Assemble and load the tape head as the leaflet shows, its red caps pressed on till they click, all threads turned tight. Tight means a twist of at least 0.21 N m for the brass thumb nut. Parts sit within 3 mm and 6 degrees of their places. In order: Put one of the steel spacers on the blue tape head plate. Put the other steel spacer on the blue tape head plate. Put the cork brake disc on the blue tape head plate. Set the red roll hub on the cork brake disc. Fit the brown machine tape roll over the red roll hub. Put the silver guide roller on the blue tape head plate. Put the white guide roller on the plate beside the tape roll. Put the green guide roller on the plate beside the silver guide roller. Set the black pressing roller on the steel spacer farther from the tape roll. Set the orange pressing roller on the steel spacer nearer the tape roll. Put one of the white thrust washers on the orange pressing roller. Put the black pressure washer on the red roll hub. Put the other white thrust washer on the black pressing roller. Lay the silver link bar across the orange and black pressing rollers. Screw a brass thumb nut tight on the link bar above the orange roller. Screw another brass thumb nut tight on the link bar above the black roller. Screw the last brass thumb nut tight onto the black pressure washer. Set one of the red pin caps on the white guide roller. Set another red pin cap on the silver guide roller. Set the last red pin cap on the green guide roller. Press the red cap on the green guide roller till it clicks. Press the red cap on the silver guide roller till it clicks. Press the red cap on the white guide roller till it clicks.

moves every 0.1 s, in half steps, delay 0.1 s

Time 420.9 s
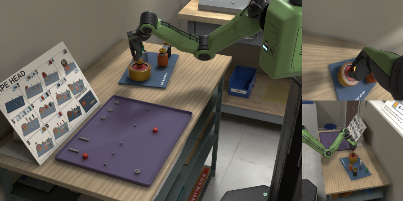C532 R481699651500600500455500589005t515533624i515561626m506545562r489543555e556686645

R497500525500512500500
R495500541500518500500
R493500559500524500500
R492498578500532500500
R491500592500536500500
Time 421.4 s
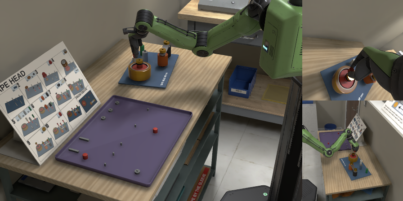C532 R480699664500600500474500596005t515533624i515561626m506545562r489543555e554681648

R492504594501532502500
R492508589501524502500
R495512573502516499500
R497514551500510500500i502487496
R500514526
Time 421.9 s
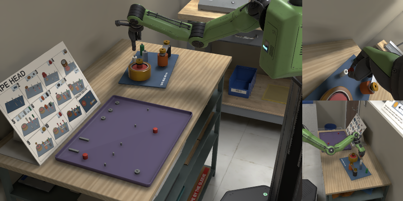C532 R478702686500600499495501600005t515533624i515560626m506545562r489543555e551674652

R501514508
R503512501
hold
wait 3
R500500500
hold
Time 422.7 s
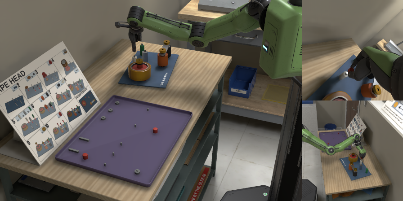C532 R478704686500600500495500600005t515533624i515560626m506545562r489543555e551674653

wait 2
R501506497
R501514497501500502500
R501518497
R502516499
R502512499
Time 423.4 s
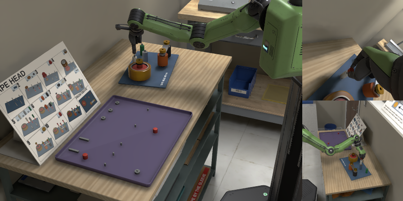C532 R478707686500600500495500600005t515533624i515560626m506545562r489543555e552676652

R500506500
hold
hold
hold
R500504500
R500508500
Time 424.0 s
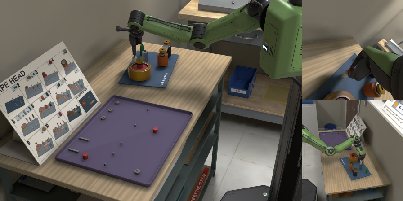C532 R478708686500600500495500600005t515533624i515560626m506545562r489543555e552676652

R502512499
R502512499500498500500
R500508500
hold
R499500498
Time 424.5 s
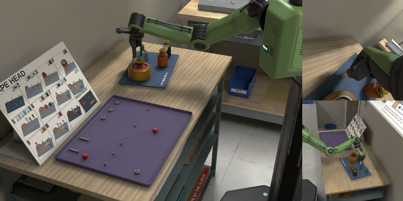C532 R478710686500600500494500600005t515533624i515560626m506545562r489543555e553677652

Rt499510497
hold
hold
Rt501505499i501494498
R502502499t501500500i500500501
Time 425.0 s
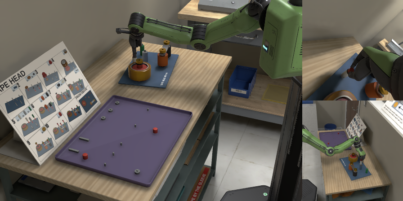C532 R478711686500600500494500600005t514533624i515560626m506545562r489543555e553677652

Rt501499500i500502500
R500498500t501497500i500502500
R500488500t500496500i499503499
R499476498t500494500i499506499m500500502r500499503
R496464491500498500500t500497500m500497504r500499505
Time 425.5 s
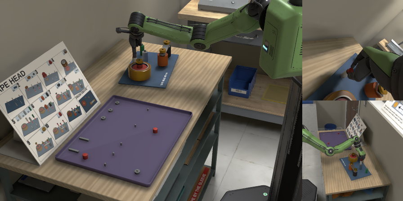C532 R478708686500600500494500600012t515528624i515565626m506545563r489543556e552676652

R494458479500492500500t500498500i500503500m500500505r500499505
R485462457500480500500m500498505r501499505
R477474438500468500500m500500507r501499505
R474484429500464500500r500499504
R474488429500464500500m500501504r500499503
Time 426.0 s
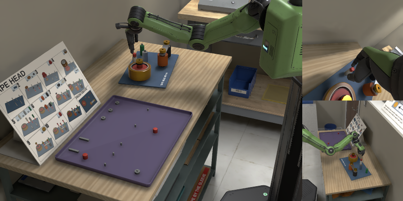C532 R473700672499600500470499595015t515526624i515569626m507543572r490541565e551677649

R474490429500464500500
R472492429500464500500
R471494428500464500500m500500501
R471494428500464500500
R472496425500464500500
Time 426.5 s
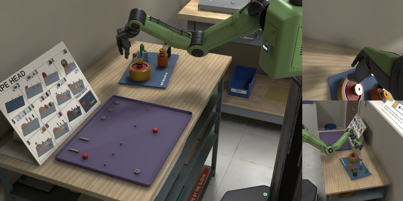C532 R466698653500600500440499580015t515526624i515568626m507543574r490540566e548681641

R472498423500464500500
R470498419500464500500
R468498420500464500500
R469500417500464500500
R468500414500464500500
